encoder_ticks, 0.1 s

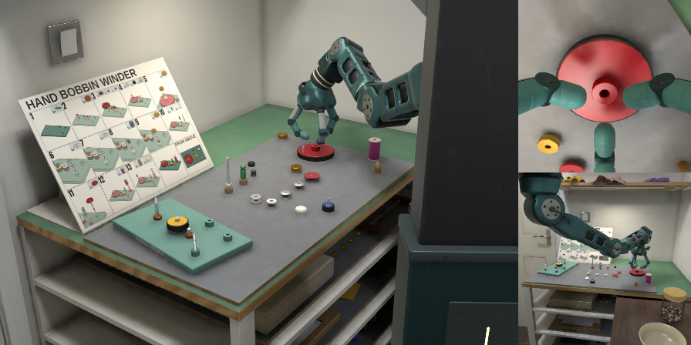R joints -16 55 53 33 -85 126, 637 224 48, 0 0 -100, -28 -96 0, 34, tips 0 -25 136, 22 13 136, -22 13 136. Torso joints 613. Base. Camera -954 266 664, 91 6 -40, 6 -100 -2
1865,2677,2646,2425,1084,3487,34,0,-25,136,22,13,136,-22,13,136,613,0,0,2048

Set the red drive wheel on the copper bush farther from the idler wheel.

1865,2677,2644,2425,1085,3484,29,0,-25,135,21,12,136,-21,12,136,613,0,0,2048
